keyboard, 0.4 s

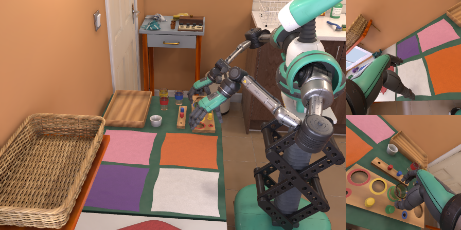R 144 918 1662, -1 100 0, -100 -1 10, 64, tips 15 7 124, 23 86 125, 6 86 125, -10 41 66, -22 39 60. L 133 747 1187, 0 100 0, 98 0 20, 96, tips 15 12 123, 21 -106 124, 4 -106 125, -13 -107 122, -28 -104 102. Base. Camera 1782, 0 52 86, 100 -1 0

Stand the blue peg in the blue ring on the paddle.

R> r20 x1
